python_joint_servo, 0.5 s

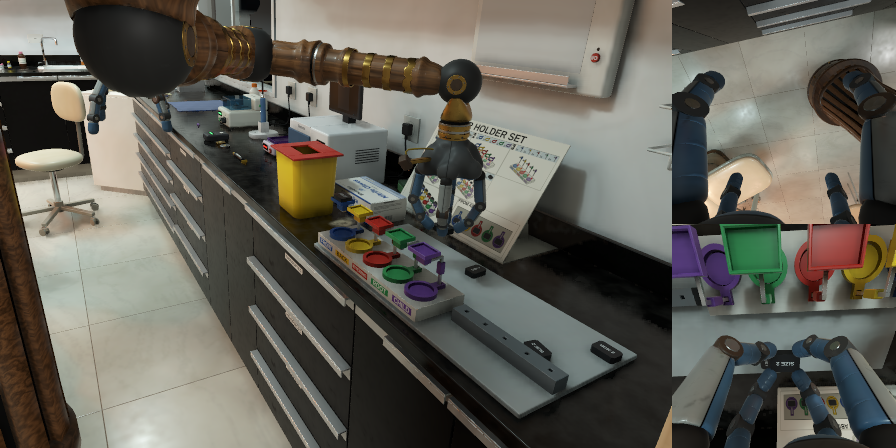R joints -25 85 95 109 98 86 88, 600 -496 125, 2 -2 -100, 99 15 2, 38, tips 0 -27 179, 29 0 179, -1 30 179, -29 0 178. L joints 66 105 -87 132 -77 83 -25, 508 267 263, 0 0 -100, 0 -100 0, 195, tips 0 110 179, 110 0 179, 0 -110 179, -110 0 179. Torso joints 380. Base. Camera -336 -696 506, 83 40 -39, 45 -89 4
right.servo_j([-0.443, 1.489, 1.659, 1.894, 1.702, 1.494, 1.531])
right.gripper.move(0.038)
right.move_thumb(0.000, -0.027, 0.179)
right.move_index(0.029, 0.000, 0.179)
right.move_middle(-0.001, 0.030, 0.179)
right.move_ring(-0.029, 0.000, 0.178)
left.servo_j([1.157, 1.828, -1.518, 2.298, -1.345, 1.440, -0.437])
left.gripper.move(0.195)
left.move_thumb(0.000, 0.110, 0.179)
left.move_index(0.110, 0.000, 0.179)
left.move_middle(0.000, -0.110, 0.179)
left.move_ring(-0.110, 0.000, 0.179)
torso.move(0.380)
base.move(0.000, 0.000, 0.000)

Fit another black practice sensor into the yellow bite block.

right.servo_j([-0.691, 1.541, 1.610, 2.064, 1.651, 1.529, 1.585])
right.gripper.move(0.023)
right.move_thumb(0.000, -0.018, 0.175)
right.move_index(0.014, 0.002, 0.172)
right.move_middle(0.001, 0.014, 0.172)
right.move_ring(-0.015, 0.000, 0.172)
left.servo_j([1.156, 1.827, -1.519, 2.299, -1.347, 1.439, -0.436])
